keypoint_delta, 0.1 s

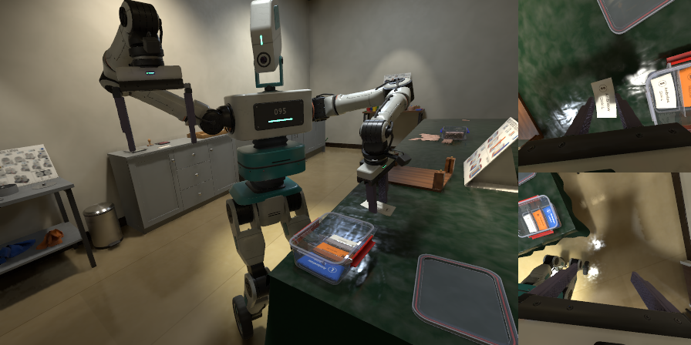R -236 87 576, 0 100 0, -93 0 -37, 128. L 361 362 718, 20 96 21, -78 29 -55, 49. Base. Camera 464, -2 30 95, 100 8 0

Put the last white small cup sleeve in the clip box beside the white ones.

R500500500500499500500499500 L432494460517496510496496505 B500500500
